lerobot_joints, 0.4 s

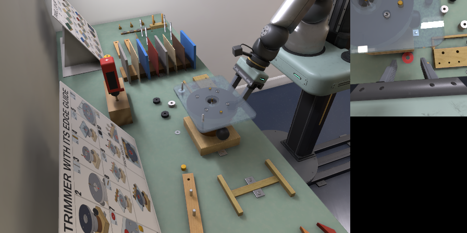R joints -72 29 -46 138 -41 -6 77, 438 173 79, 49 0 -87, 0 -100 0, 55. Torso joints 526. Base. Camera 837 805 641, -22 -72 -66, -94 33 -5
{"j1.pos": -71.9, "j2.pos": 29.0, "j3.pos": -45.7, "j4.pos": 138.0, "j5.pos": -41.3, "j6.pos": -5.9, "j7.pos": 76.7, "grip.pos": 50, "t1.pos": 526.5, "forward.pos": 0.0, "left.pos": 0.0, "turn_left.pos": 0.0}

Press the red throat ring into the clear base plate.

{"j1.pos": -71.7, "j2.pos": 39.3, "j3.pos": -46.0, "j4.pos": 136.2, "j5.pos": -36.7, "j6.pos": -14.1, "j7.pos": 77.1, "grip.pos": 50, "t1.pos": 526.5, "forward.pos": 0.1, "left.pos": 0.0, "turn_left.pos": 0.0}
